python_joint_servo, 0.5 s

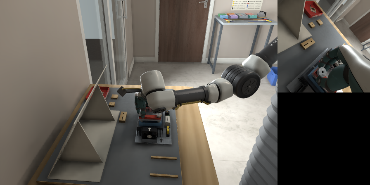R joints 44 -5 48 -41 -93 90, 585 -287 953, 0 0 -100, 2 -100 0, 18, tips 14 30 124, 24 63 125, 6 63 125, -10 41 57, -22 41 51. Torso joints 453. Base. Camera 728 378 1466, -17 -84 -52, -98 21 -2
arm.servo_j([0.771, -0.089, 0.839, -0.712, -1.628, 1.574])
arm.gripper.move(0.018)
arm.move_thumb(0.014, 0.030, 0.124)
arm.move_index(0.024, 0.063, 0.125)
arm.move_middle(0.006, 0.063, 0.125)
arm.move_ring(-0.010, 0.041, 0.057)
arm.move_little(-0.022, 0.041, 0.051)
torso.move(0.453)
base.move(0.000, 0.000, 0.000)

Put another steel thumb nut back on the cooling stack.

arm.servo_j([0.510, 0.001, 1.352, -0.359, -1.328, 0.595])
arm.gripper.move(0.022)
arm.move_thumb(0.014, 0.028, 0.124)
arm.move_index(0.024, 0.064, 0.125)
arm.move_middle(0.006, 0.065, 0.124)
arm.move_little(-0.022, 0.041, 0.052)
